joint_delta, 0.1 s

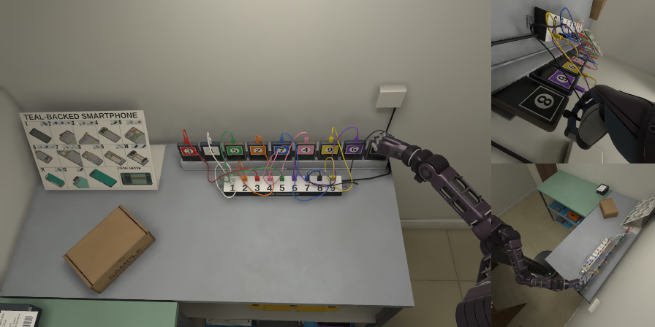R joints -49 33 77 86 67 -23 -87, 83 -758 168, -6 -93 -35, 100 -8 4, 0, tips 14 32 90, 15 53 92, 5 37 53, -8 36 47, -19 35 43. Torso joints 726. Base. Camera 478 -52 1240, 4 -52 -85, -99 7 -8

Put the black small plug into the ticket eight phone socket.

R497499490486539520472499t507527474i509468469m500500500r500501500l500500500 B500500500
